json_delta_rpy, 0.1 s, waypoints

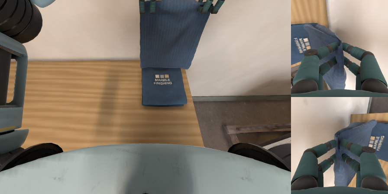R 624 -230 433, 57 0 -82, -82 0 -57, 3, tips 18 -11 128, 19 8 128, -19 10 129, -19 -8 129. L 623 -9 432, 57 0 -82, 82 -1 57, 0, tips 18 8 128, 19 -8 128, -19 -9 128, -19 10 129. Base. Head 0 62. Camera 119 -1 635, 47 0 -88, 0 -100 0

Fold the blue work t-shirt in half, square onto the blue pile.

{"right": {"position": {"x": -0.2, "y": -0.2, "z": 0.3}, "rotation": {"roll": 0.1, "pitch": 0.1, "yaw": 0.4}, "grip": 0.00, "thumb": {"thumb_x": 0.7, "thumb_y": 25.2, "thumb_z": -15.2}, "index": {"index_x": 0.0, "index_y": -36.0, "index_z": -29.0}, "middle": {"middle_x": 0.0, "middle_y": -37.4, "middle_z": -29.7}, "ring": {"ring_x": 0.0, "ring_y": 37.3, "ring_z": -29.8}}, "left": {"position": {"x": -0.2, "y": 0.4, "z": 0.3}, "rotation": {"roll": 0.0, "pitch": 0.1, "yaw": 0.7}, "thumb": {"thumb_x": 0.9, "thumb_y": -24.8, "thumb_z": -16.1}, "index": {"index_x": 0.0, "index_y": 35.6, "index_z": -28.7}, "middle": {"middle_x": 0.0, "middle_y": 37.1, "middle_z": -29.6}, "ring": {"ring_x": 0.0, "ring_y": -38.7, "ring_z": -30.9}}, "base": {"forward": 0.0, "left": -0.8, "turn_left": 0.0}, "head": {"pan": -0.1, "tilt": -0.1}}
